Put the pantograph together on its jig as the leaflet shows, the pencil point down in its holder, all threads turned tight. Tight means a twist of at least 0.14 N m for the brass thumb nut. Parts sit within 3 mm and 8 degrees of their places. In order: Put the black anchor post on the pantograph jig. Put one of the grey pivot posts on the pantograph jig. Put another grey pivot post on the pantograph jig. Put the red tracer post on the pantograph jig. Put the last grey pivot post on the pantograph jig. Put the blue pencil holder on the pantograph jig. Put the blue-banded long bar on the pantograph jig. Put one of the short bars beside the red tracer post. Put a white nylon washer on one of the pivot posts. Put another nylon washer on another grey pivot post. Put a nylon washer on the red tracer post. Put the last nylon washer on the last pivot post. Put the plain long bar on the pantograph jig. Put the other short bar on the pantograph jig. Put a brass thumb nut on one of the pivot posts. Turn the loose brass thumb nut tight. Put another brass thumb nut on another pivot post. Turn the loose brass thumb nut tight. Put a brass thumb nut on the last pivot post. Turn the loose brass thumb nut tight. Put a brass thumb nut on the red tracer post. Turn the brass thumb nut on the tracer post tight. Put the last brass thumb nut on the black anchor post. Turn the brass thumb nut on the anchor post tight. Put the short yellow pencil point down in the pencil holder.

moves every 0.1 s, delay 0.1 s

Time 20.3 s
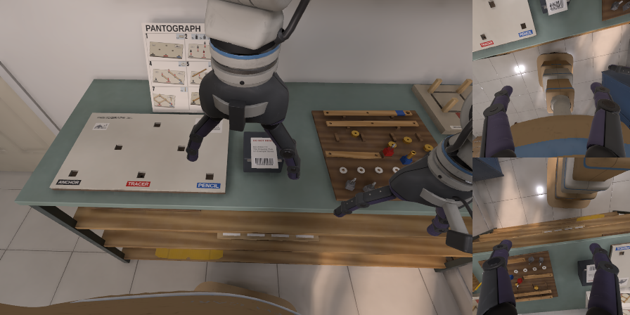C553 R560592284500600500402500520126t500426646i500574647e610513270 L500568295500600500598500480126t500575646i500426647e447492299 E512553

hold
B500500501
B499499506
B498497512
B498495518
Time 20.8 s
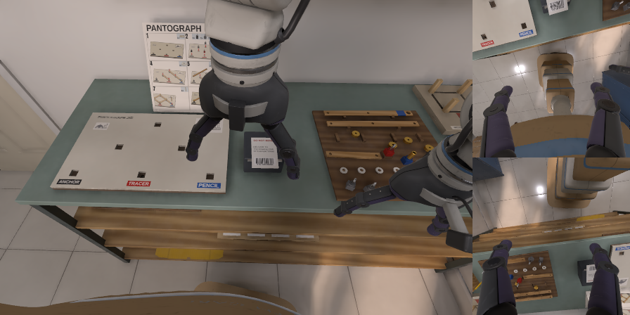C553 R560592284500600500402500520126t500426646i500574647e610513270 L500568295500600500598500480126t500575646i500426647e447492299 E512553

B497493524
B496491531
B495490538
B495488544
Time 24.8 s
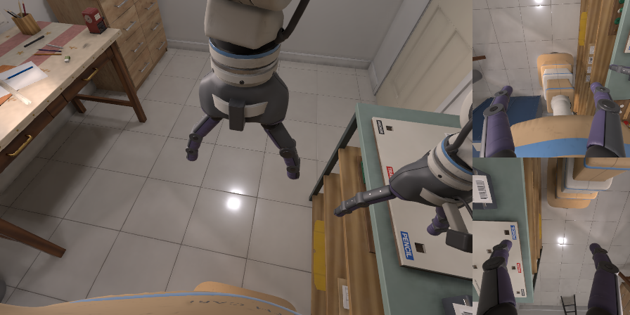C553 R560592284500600500402500520126t500426646i500574647e609513270 L500568295500600500598500480126t500575646i500426647e447492299 E512553

B486499500
B477500500
B469500499
B461499499
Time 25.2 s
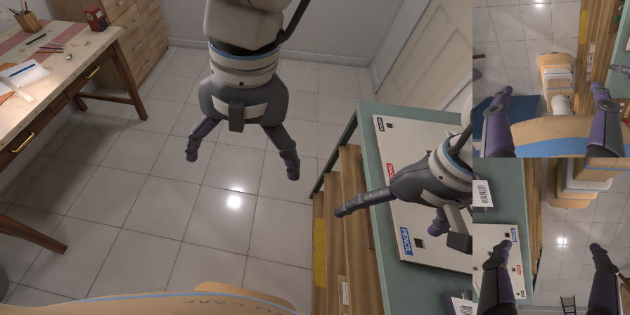C553 R560592283500600500402500520126t500426646i500574647e609513267 L500567294500600500598500480126t500575646i500426647e446492296 E512553

B453498500
B447498500
B440499500
B436499500
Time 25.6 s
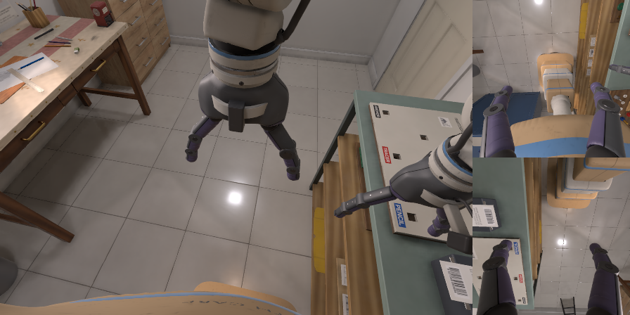C553 R560592283500600500402500520126t500426646i500574647e609513266 L500567294500600500598500480126t500575646i500426647e446492295 E512553

B431498500
B428497500
B428498500
B427498500
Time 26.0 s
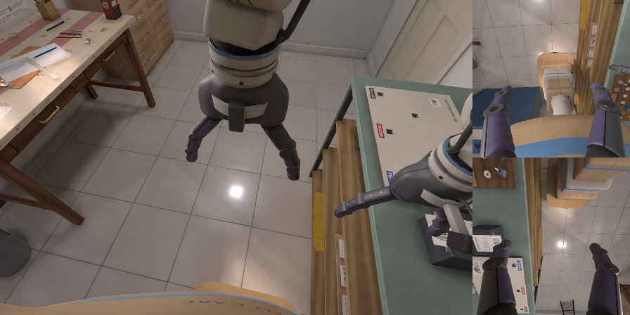C553 R560592284500600500402500520126t500426646i500574647e609513266 L500567295500600500598500480126t500575646i500426647e446492296 E512553

B427498500
B428498500
B430498500
B433498500
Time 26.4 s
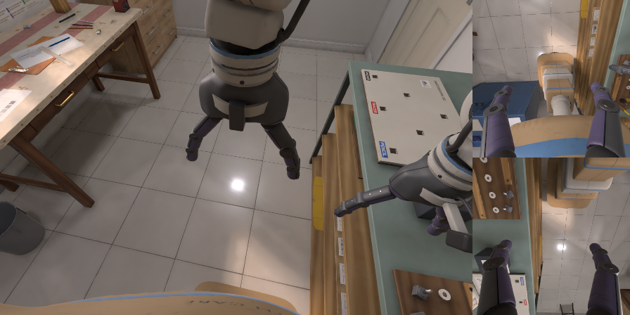C553 R560592284500600500402500520126t500426646i500574647e609513266 L500568295500600500598500480126t500575646i500426647e446492296 E512553

B439498500
B444498500
B449499500
B457499500
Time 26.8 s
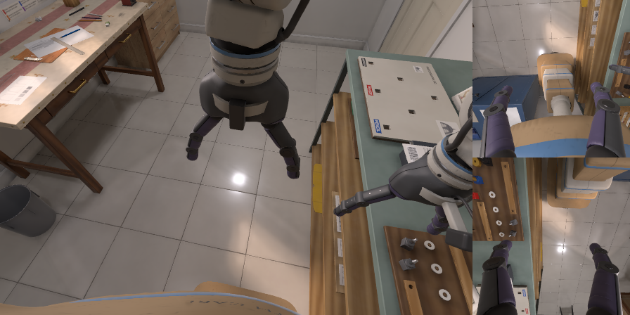C553 R561592284500600500402500520126t500426646i500574647e609513268 L500568295500600500598500480126t500575646i500426647e446492297 E512553

B466499500
B473499500
B482500500
B491500500
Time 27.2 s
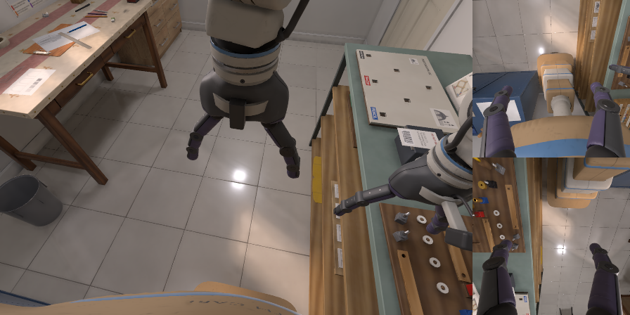C553 R561592285500600500402500520126t500426646i500574647e610513270 L500568296500600500598500480126t500575646i500426647e447493300 E512553

hold
B499500500
B498500500
B497500500
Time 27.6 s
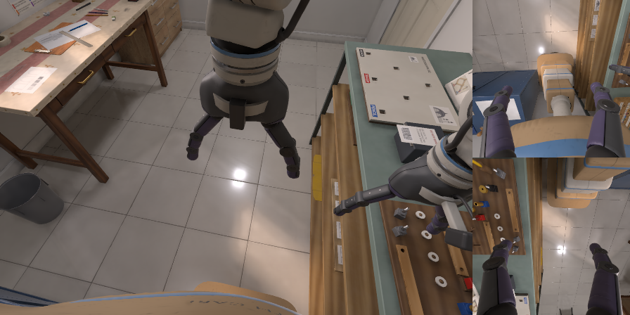C553 R560592284500600499402500520126t500426646i500574647e609513270 L500568295500600500598500480126t500575646i500426647e447492299 E512553

B497500500
B496500500
B495500500
B494499500
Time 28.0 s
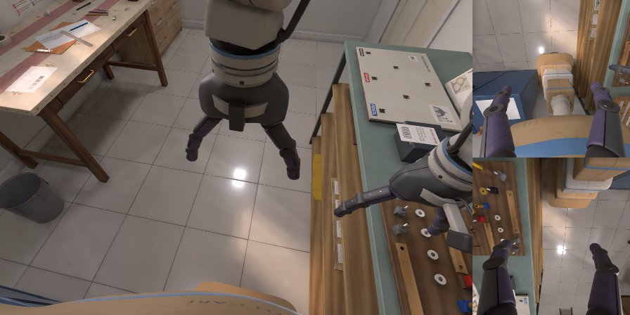C553 R560592284500600500402500520126t500426646i500574647e610513270 L500567295500600500598500480126t500575646i500426647e447492299 E512553

B493499500
B492500500
B491500500
B491500500
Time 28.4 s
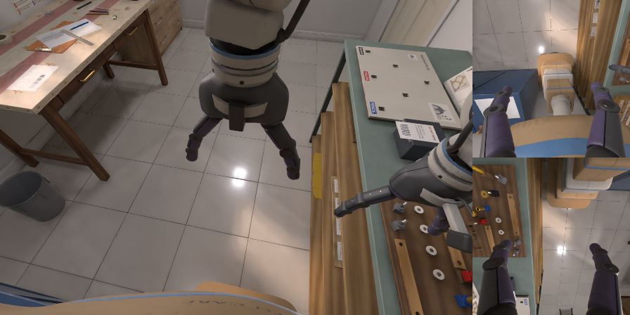C553 R560592284500600500402500520126t500426646i500574647e609513270 L500567295500600500598500480126t500575646i500426647e446492299 E512553

B490500500
B490500500
B489499500
B489499500
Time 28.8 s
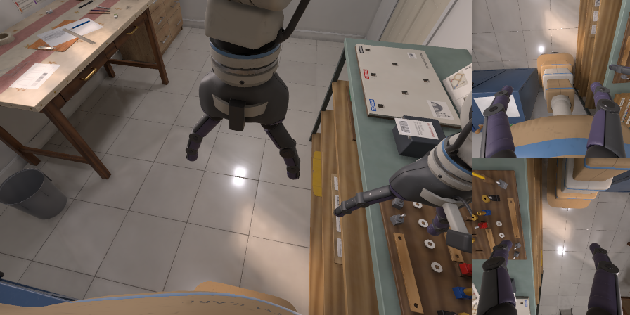C553 R560592284500600500402500520126t500426646i500574647e610513269 L500568295500600500598500480126t500575646i500426647e447492299 E512553

B489500500
B489500500
B489500500
B489500500
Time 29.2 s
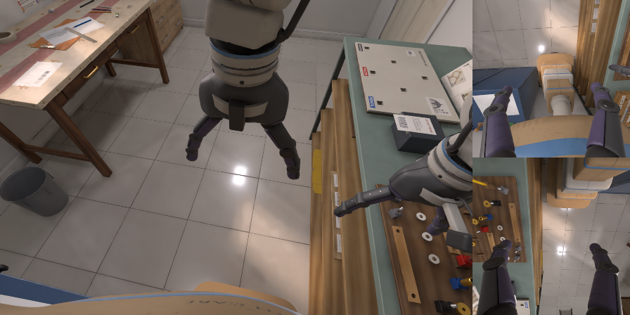C553 R560592284500600500402500520126t500426646i500574647e610513270 L500568295500600500598500480126t500575646i500426647e447492299 E512553

B489500500
B489499500
B489499500
B490500500
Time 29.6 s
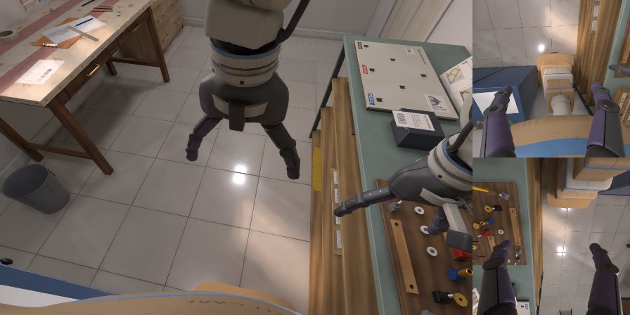C553 R560592284500600500402500520126t500426646i500574647e610513270 L500568295500600500598500480126t500575646i500426647e447492299 E512553

B491500500
B491500500
B492500500
B492500500
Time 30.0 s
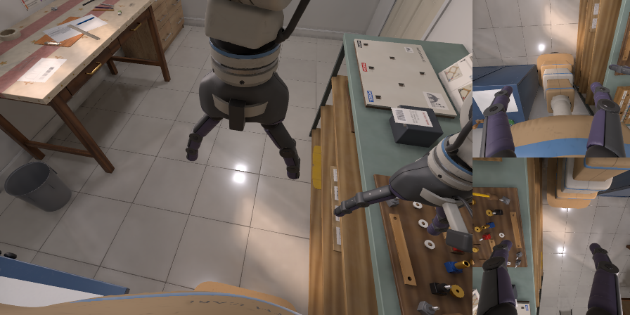C553 R560592284500600500402500520126t500426646i500574647e610513270 L500568295500600500598500480126t500575646i500426647e447492299 E512553

B493500500
B494500500
B495499500
B495499500
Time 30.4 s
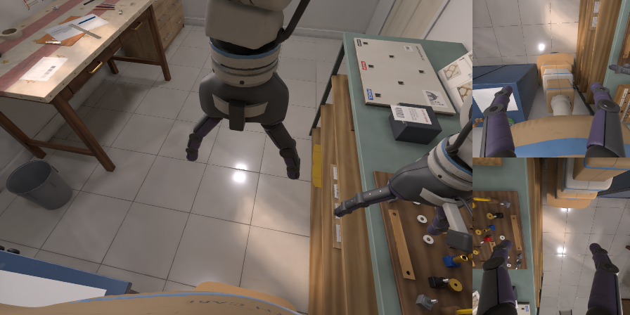C553 R560592284500600500402500520126t500426646i500574647e610513270 L500568295500600500598500480126t500575646i500426647e447492299 E512553

B496500500
B497500500
hold
hold
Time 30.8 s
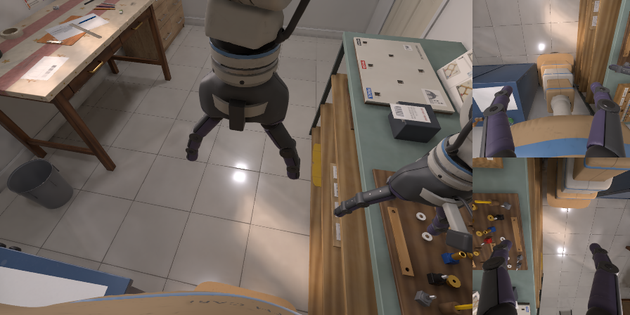C553 R560592284500600500402500520126t500426646i500574647e610513270 L500568295500600500598500480126t500575646i500426647e447492299 E512553

hold
hold
hold
hold
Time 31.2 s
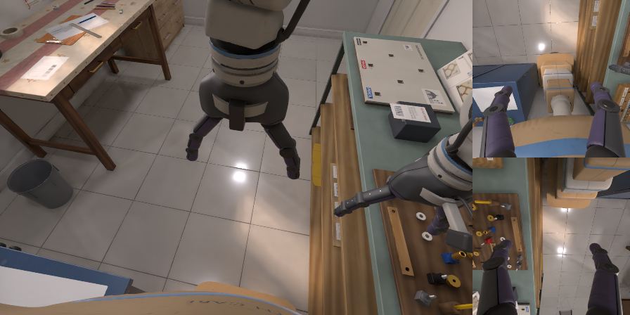C553 R560592284500600500402500520126t500426646i500574647e610513270 L500568295500600500598500480126t500575646i500426647e447492299 E512553

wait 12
E498500
E483496
E455490
E420483
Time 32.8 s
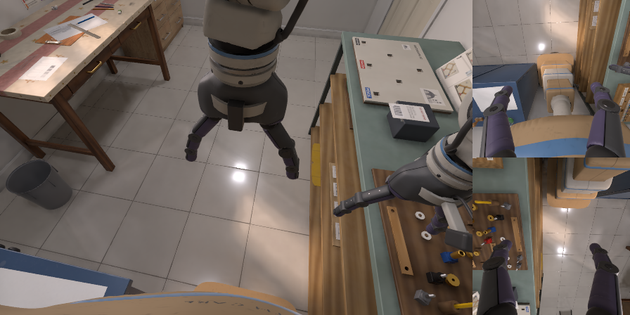C553 R559592286500600500401500517126t500426646i500574647e608513274 L498568295500600500599500483126t500575646i500426647e444492297 E510553

E389476
E369472
E364471
E376474
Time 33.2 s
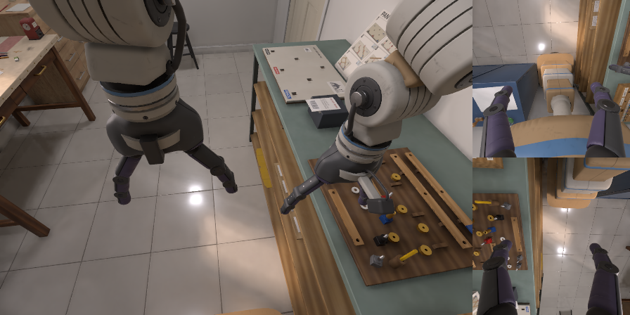C547 R528595305500600500404500472126t500426646i500574647e578516315 L469570287500600500596500528126t500575646i500426647e420495266 E484547

E401479
E437487
hold
hold
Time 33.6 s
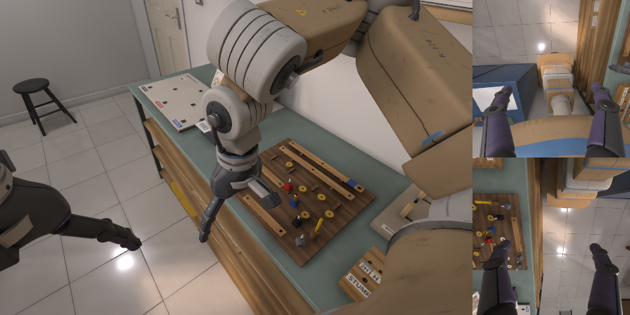C543 R495597309500600500422500437126t500426646i500574647e537518338 L448572269500600500578500563126t500575646i500426647e411497231 E461542

hold
hold
hold
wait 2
R502499503501503500500
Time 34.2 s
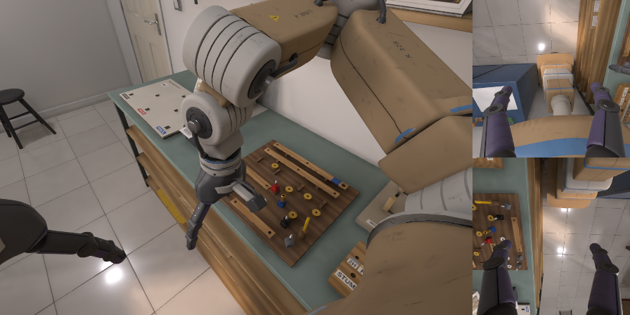C542 R493597309500600500424500435126t500426646i500574647e534518339 L447572268500600500576500565126t500575646i500426647e411497228 E460542

R507501514501512500500e513500503
R516504529502526500500e528499505
R528507541503539500500e541500506
R539510548503548501500e552503504
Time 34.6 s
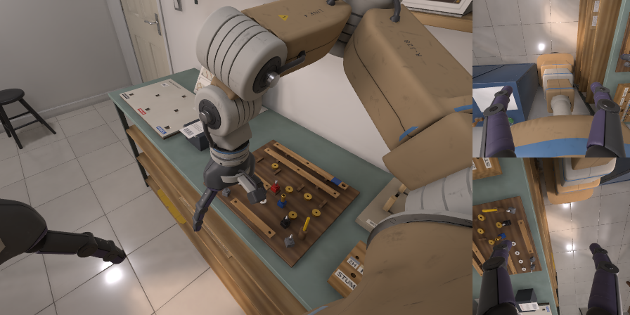C542 R499599320500600502407501464126t500426646i500574647e544517341 L447572268500600500576500565126t500575646i500426647e411497228 E460542

R549514549502555501500e559506501
R555517543501557501500e561511497
R554519531500554501500e557514493
R550520520500548501500e549516490
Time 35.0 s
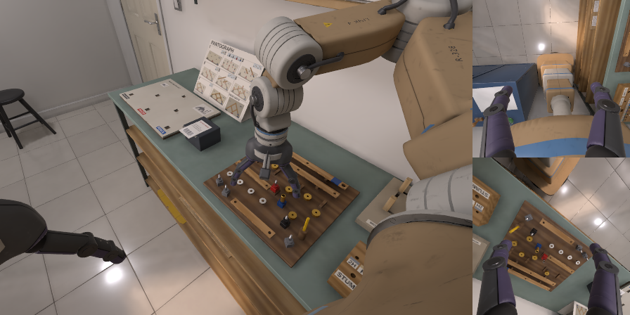C542 R520606338500600502409500541126t500426646i500574647e570522340 L447572268500600500576500565126t500575646i500426647e410497228 E460542

R540518510499539501500e538515490
R526512503499526500500e524510493
R513506500500513500500e511505496
R504501499500504500500
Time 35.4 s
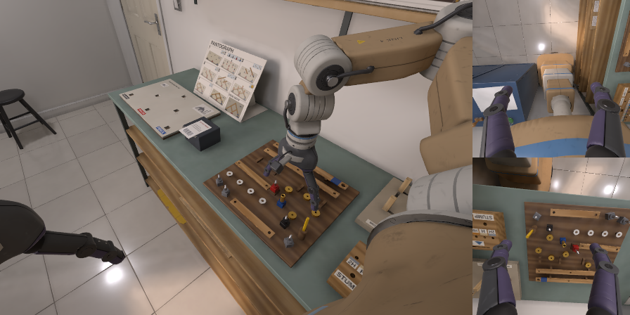C542 R532612342500600500433500574126t500426646i500574647e581526336 L446572268500600500576500565126t500575646i500426647e410497228 E460542

hold
hold
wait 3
R500497497
hold
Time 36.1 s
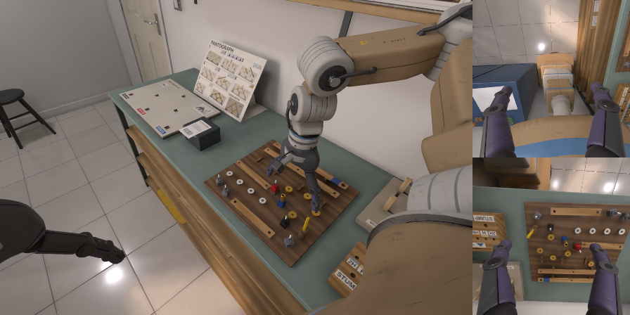C542 R532612342500600500434500575126t500426646i500574647e582526336 L446572268500600500576500565126t500575646i500426647e410497228 E460542

hold
hold
R500499498500491500500t500509500i500491500
R500501498500481500500t500512500i500488500
